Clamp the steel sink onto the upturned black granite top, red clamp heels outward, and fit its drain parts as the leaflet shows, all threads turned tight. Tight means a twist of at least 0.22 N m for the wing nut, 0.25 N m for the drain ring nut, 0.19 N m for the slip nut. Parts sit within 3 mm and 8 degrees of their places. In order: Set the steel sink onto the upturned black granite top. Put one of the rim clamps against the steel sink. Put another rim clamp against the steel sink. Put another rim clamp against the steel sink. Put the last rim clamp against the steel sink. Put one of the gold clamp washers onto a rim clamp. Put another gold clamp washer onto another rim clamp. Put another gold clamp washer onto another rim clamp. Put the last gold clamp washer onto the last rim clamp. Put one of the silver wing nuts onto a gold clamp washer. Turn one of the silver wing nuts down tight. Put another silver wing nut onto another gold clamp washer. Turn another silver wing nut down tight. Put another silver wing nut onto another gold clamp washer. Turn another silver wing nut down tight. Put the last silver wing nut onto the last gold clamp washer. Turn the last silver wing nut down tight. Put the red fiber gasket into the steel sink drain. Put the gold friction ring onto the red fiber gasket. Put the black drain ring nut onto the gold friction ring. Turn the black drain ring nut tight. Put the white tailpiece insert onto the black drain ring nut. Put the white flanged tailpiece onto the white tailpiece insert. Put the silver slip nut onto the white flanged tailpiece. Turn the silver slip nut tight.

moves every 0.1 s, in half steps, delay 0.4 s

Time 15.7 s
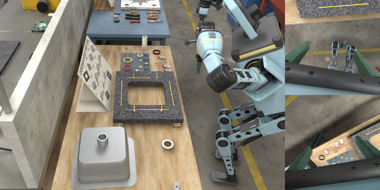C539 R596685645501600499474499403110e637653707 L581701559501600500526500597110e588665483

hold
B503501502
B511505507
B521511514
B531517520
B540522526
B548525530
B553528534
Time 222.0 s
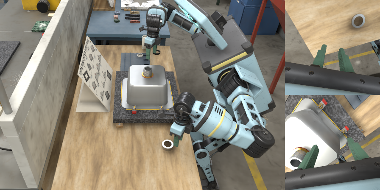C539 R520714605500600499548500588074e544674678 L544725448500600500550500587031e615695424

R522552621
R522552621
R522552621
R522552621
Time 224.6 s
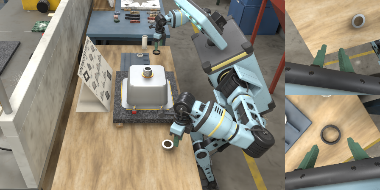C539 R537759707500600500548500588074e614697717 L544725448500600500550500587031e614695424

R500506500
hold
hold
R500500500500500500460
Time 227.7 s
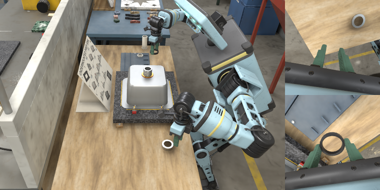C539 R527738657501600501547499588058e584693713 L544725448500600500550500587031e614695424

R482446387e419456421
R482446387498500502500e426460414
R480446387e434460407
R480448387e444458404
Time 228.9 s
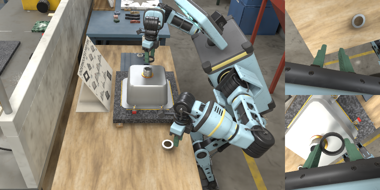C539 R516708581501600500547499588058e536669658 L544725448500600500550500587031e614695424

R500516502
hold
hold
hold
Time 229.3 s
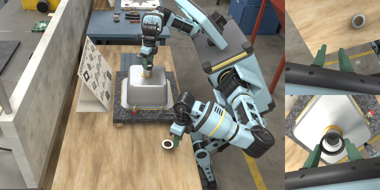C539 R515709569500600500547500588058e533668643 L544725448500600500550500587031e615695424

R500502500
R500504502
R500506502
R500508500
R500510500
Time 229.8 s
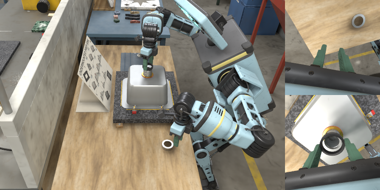C539 R515711569500600500547500588058e533669644 L544725448500600500550500587031e615695424

R500510500
R500510500
R502510500
R500512500
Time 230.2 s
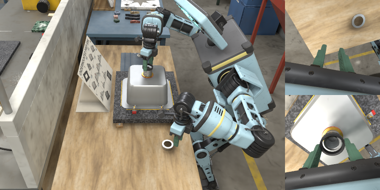C539 R515712569500600500547500588058e533669644 L544725448500600500550500587031e615695424

R498514500
R500512500
R500512500
R500510500
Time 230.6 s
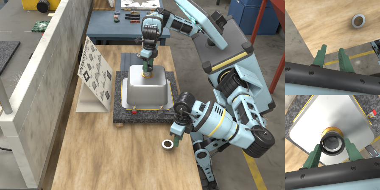C539 R515714569500600500547500588058e532670644 L544725448500600500550500587031e615695424

R500510500
R500510500
R500510500
R500510500
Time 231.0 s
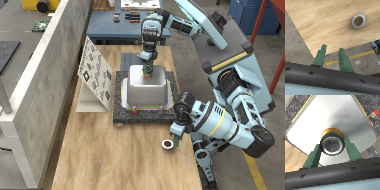C539 R515717569500600500547500588058e532672644 L544725448500600500550500587031e615695424

R500512500
R500508500
hold
R498502500
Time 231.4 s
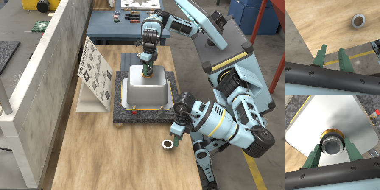C539 R515719569500600500547500588058e532673645 L544725448500600500550500587031e615695424

hold
hold
R498502500500500500512
hold
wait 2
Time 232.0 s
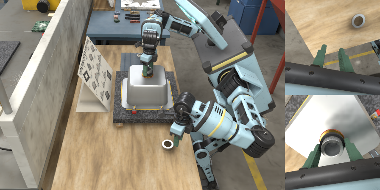C539 R515720569500600500547500588058e532674645 L544725448500600500550500587031e615695424

R502498502496500502500
R505498508491500507500
R496498518489500507500
R476500528
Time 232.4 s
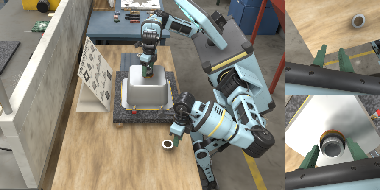C539 R515721569501600500547500588070e531674645 L544725448500600500550500587031e615695424

R469500541
R483500558
R507500562
R533500555
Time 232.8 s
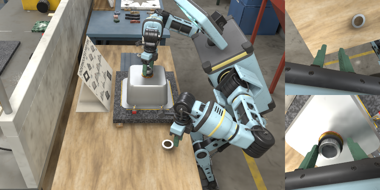C539 R514720571497600494547507588072e532674650 L544725448500600500550500587031e615695424

R547500538
R558500517e515490529
R562500495
R560500475
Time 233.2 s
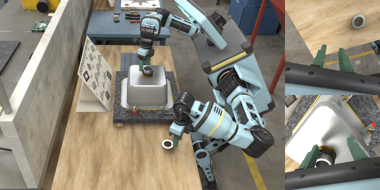C539 R510720583496600494548508587070e534676659 L544725448500600500550500587031e614695424

R549500462
R536502451
R517502442
R493502440
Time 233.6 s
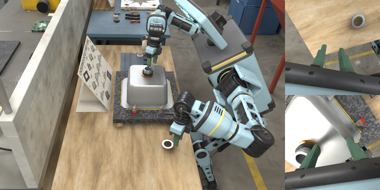C539 R520720587496600494548507587069e537675666 L544724448500600500550500587031e614695424

R473502448
R458502459
R446502479
R440500501
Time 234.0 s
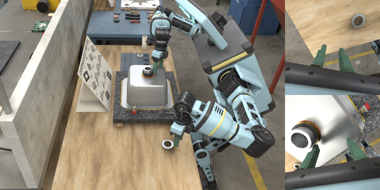C539 R529721576497600494547506588070e535673658 L545724448500600500550500587031e615695424

R444500521
R451500534
R464502545
R483502556
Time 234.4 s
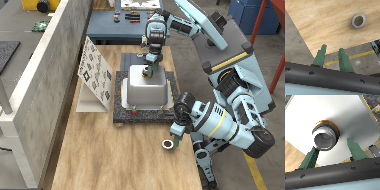C539 R520721569497600494546507588071e532674649 L544725447500600500550500587031e615695424

R507500560
R531500556
R549500538
R558502517e515490531
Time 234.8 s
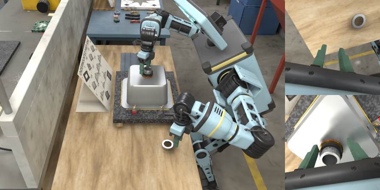C539 R510721576496600493547508588072e533676653 L544725447500600500550500587031e615695424

R562502495
R560502477
R549502462500498498500
R536502451
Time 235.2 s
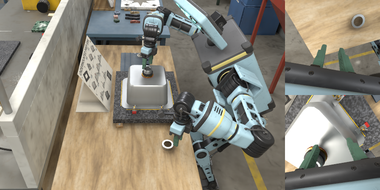C539 R515721587496600494548507587069e536676664 L544724448500600500550500587031e614695424

R517502442
R493502438
R471502446
R458502459
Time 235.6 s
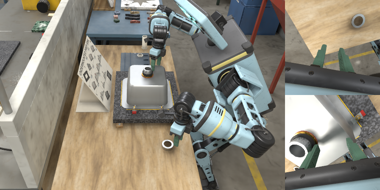C539 R527721583496600495548506588068e537674664 L545724448500600500550500587031e615695424

R446502481
R440502503
R444502521
R451502534
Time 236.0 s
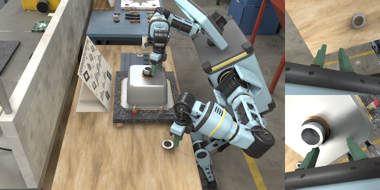C539 R526721571497600494546506588070e533673652 L545725447500600500550500587031e615695424

R464500543
R483500556
R507500560
R531500556
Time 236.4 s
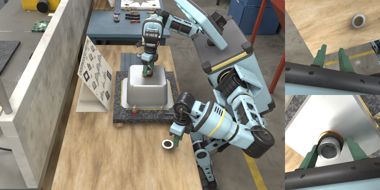C539 R514722571497600493547507588071e532675650 L544725448500600500550500587031e614695424

R547500538
R556500517e515490531
R562500495
R560500477
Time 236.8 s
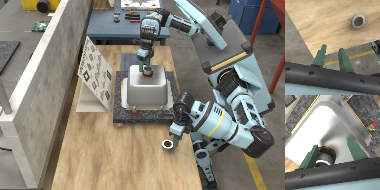C539 R510722583496600494548508587070e534676659 L544725448500600500550500587031e614695424

R549500462
R536502451
R517502442
R493502438
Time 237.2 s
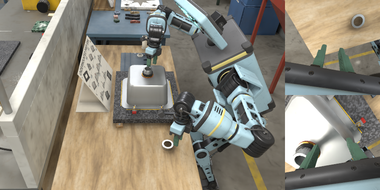C539 R522722587496600494548507587069e537675666 L544724448500600500550500587031e614695424

R471502444
R456502460
R446502481
R442500503
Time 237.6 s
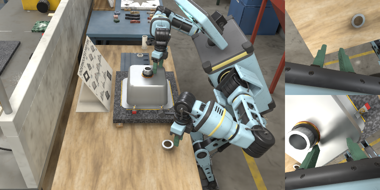C539 R529722577497600495547506588069e535673659 L545724448500600500550500587031e615695424

R446500521
R451500532
R458500520504502498500
R467496489512502495500
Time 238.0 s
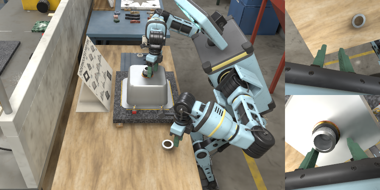C539 R520722569497600494546507588071e532674649 L544725447500600500550500587031e615695424

R489496469512500495500
R520498472
R535500485
R531498491
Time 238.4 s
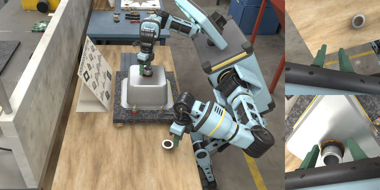C539 R509722573499600496548505588070e532676651 L544724448500600500550500587031e614695424

R528500496500500498460
R508498501500502500460
R500500502498502498460
R500500496498500498490
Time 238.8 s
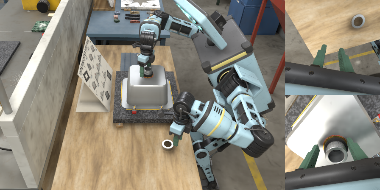C539 R512722569500600500547500588070e531674644 L544724448500600500550500587031e614695424

R498500496498508500490
R498500496498520502490
R498500496500524500500e504488502
R500500496
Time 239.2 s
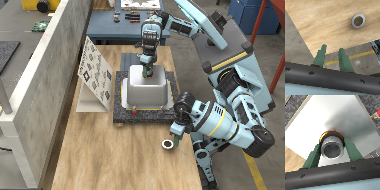C539 R515722569501600501547499588058e531674644 L544725448500600500550500587031e615695424

hold
hold
hold
hold
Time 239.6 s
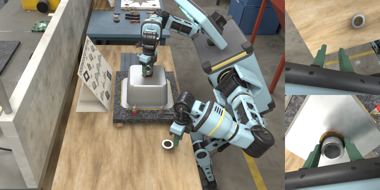C539 R514722570500600501556499583058e532673645 L544725448500600500550500587031e614695424

R500500498500500500500
hold
hold
hold
R500500498500500500514
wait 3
R500486500500502500500
R498450500
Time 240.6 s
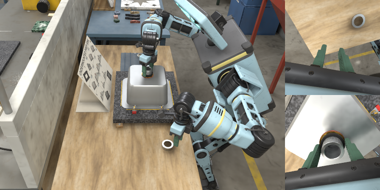C539 R514722570500600501556499583060e532673645 L544725448500600500550500587031e615695424

R498430520500498500484
R496448569500494500500
R493480609500492500500
R491506627500490500500
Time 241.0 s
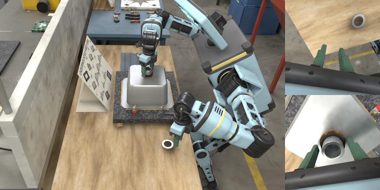C539 R514721569500600501556499583072e532672644 L544725448500600500550500587031e614695424

R491526627500488498500
R492542623500488498500
R492552621502488500500e544538597
R492558619502488500500e552538592
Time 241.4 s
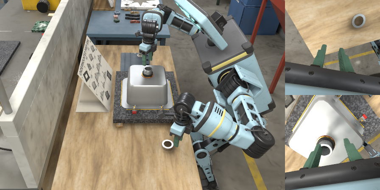C539 R513710582500600501553500585056e535669656 L544725447500600500550500587031e615695424

R494558617500486500500e558540585
R494558617500486500500e559542575
R492556619500488500500e564540571
R492558619500488500500e565534561
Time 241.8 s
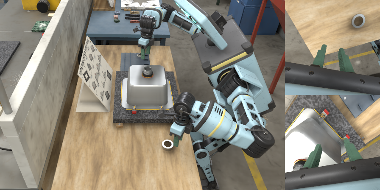C539 R511718610500600500545500589056e544677679 L544725448500600500550500587031e615695424

R492558617502488500500
R494558617502488500500
R492556617500488500500
R492558619500490500500
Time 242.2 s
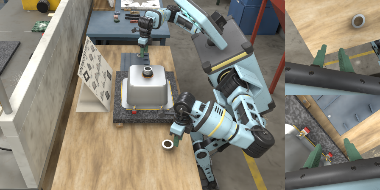C539 R509731636500600500536500593056e557686697 L544724448500600500550500587031e615695424

R494556615500492500500
R493552605500494500500
R494544589
R495530561e515498507
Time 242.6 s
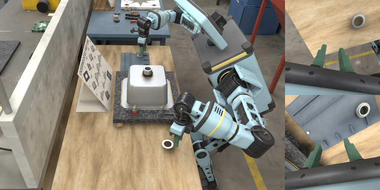C539 R507744662500600500528500596056e571693707 L544725448500600500550500587031e614695424

R497516534e504496502
hold
R500500502
R500500500
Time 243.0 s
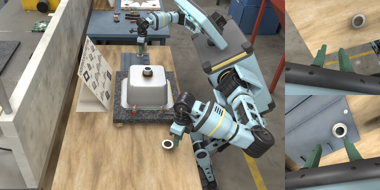C539 R506755686500600500523500597056e579697711 L544725448500600500550500587031e615695424

hold
hold
R492518501500498500500
R486538503
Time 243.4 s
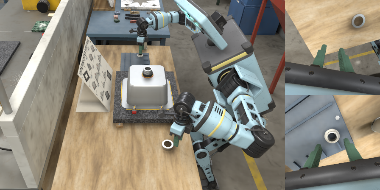C539 R506757690500600500523500597056e580696711 L544725448500600500550500587031e615695424

R490542503
R496532502
R500518500
R500508498
hold
